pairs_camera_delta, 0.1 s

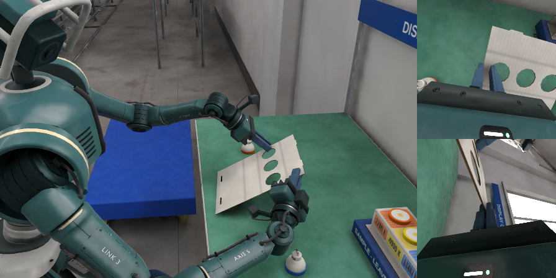R 234 93 991, 37 -63 68, -55 -74 -39, 2. L 182 20 1171, 76 58 29, -4 49 -87, 14. Base. Camera 704, -2 -87 -49

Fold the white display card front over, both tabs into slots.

R: position x=+0 y=+0 z=+0 rotation rx=+0.0 ry=-0.2 rz=-0.1 grip=-2 | L: position x=+0 y=+0 z=+0 grip=+20 | base forward=+0 left=+0 turn_left=+0.0
